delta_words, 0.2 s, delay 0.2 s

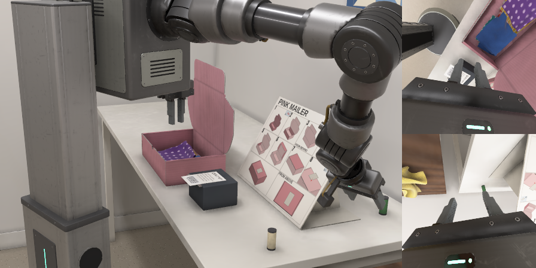R 387 481 1077, 49 72 49, -70 -1 71, 61. L -75 411 1512, 0 100 0, 71 0 70, 26. Base. Camera 1412, 0 29 96, 100 -1 0

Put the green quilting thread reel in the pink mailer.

R right 48 down 26 away 49 tipaway 4 ccw 10 tipright 4 B500500500
